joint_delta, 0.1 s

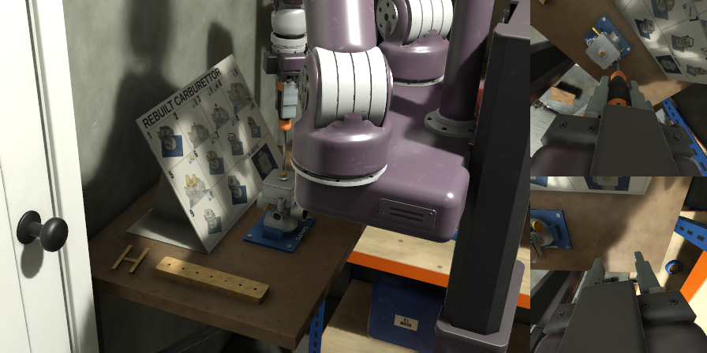R joints 42 12 68 83 0 18 -56, 287 -397 172, -1 1 -100, 22 -97 -1, 50. L joints -60 39 25 72 -1 44 98, 299 -220 264, 1 1 -100, 61 -79 0, 33. Torso joints 873. Base. Camera -191 1050 852, 34 -81 -48, -92 -40 3

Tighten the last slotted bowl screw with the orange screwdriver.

L501501500499507503493491 B500500500
